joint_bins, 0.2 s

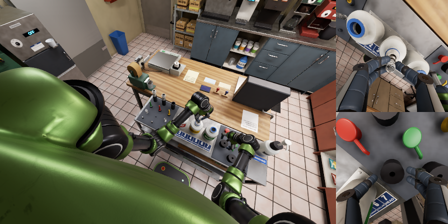R joints 12 4 87 37 -75 110, 519 -250 53, -1 0 -100, -60 -80 1, 63, tips 0 -41 145, 12 39 147, -12 39 146. L joints -22 13 102 21 -84 150, 525 4 211, -5 3 -100, 55 -83 -6, 10, tips 0 14 145, 12 -12 146, -12 -13 146. Torso joints 832. Base. Camera 93 31 933, 44 24 -86, 48 -88 0

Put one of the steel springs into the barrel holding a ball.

128 129 121 129 133 124 128 128 128 128 128 128 128 128 128 128 128 127 125 128 132 127 0 128 128 128 128 128 128 128 128 128 128 128 128 128
